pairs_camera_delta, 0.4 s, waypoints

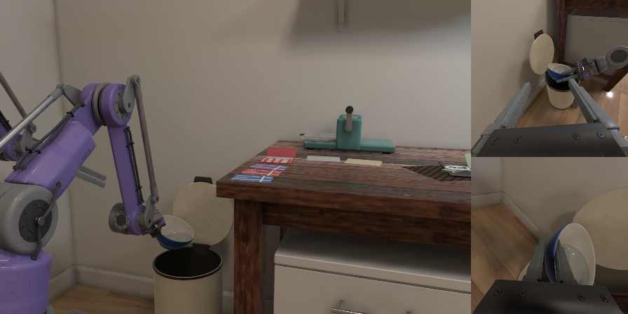R -283 258 1332, -11 36 93, 89 -38 25, 17. L -453 80 1288, 83 43 34, 29 18 -94, 80. Camera 956, 0 -98 -18

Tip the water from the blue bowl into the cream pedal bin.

R: position x=+3 y=-17 z=-2 rotation rx=+5.4 ry=-1.4 rz=+13.1 grip=-17 | L: position x=+0 y=+0 z=+0
